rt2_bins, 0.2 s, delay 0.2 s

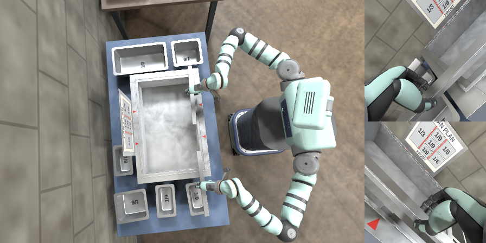R 593 -192 186, 14 -1 -99, 99 -3 14, 17, tips 13 23 104, 18 52 105, 3 53 105. L 592 276 185, 13 0 -99, -99 -1 -13, 17, tips 12 -23 105, 18 -53 105, 3 -53 105. Base. Camera 677 114 1349, -1 -14 -99, -99 11 0

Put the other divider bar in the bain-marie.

0 128 128 128 128 128 128 248 128 128 128 128 128 128 128 128 128 128 128 128 128 128 128 247 128 128 128 128 128 128 128 128 128 156 128 128
